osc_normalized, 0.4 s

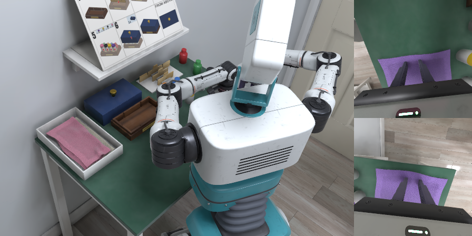R 514 -319 16, 0 0 -100, -90 -44 0, 37. L 431 -150 16, 0 0 -100, 90 43 0, 38. Base. Camera -600 527 1194, 64 -30 -70, -35 -93 8

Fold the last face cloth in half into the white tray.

[-0.002, 0.000, -0.002, -0.005, 0.002, 0.003, 0.54, -0.002, -0.002, -0.001, -0.001, -0.006, 0.000, 0.51, 0.000, 0.000, 0.000]
